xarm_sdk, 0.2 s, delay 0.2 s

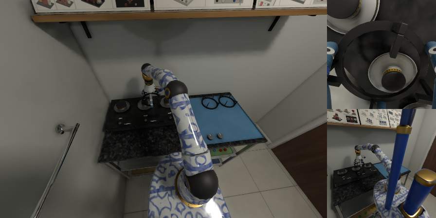R 656 155 151, 1 -2 -100, -50 87 -2, 142, tips 0 -82 147, 71 41 146, -69 40 147. Base. Camera 17 141 761, 64 -9 -76, -13 -99 0
arm.set_servo_cartesian([656.3, 155.5, 151.2, -179.0, -0.1, -150.0])
arm.set_gripper_position(850)
arm.move_thumb(0.0, -82.4, 146.5)
arm.move_index(71.4, 40.6, 146.2)
arm.move_middle(-69.5, 39.6, 146.6)
base.move(0.0, 0.0, 0.0)

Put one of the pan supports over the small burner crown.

arm.set_servo_cartesian([654.0, 206.1, 128.4, -179.1, 0.1, -149.9])
arm.set_gripper_position(791)
arm.move_thumb(1.0, -68.1, 150.7)
arm.move_index(55.5, 26.1, 151.4)
arm.move_middle(-61.1, 34.0, 149.7)
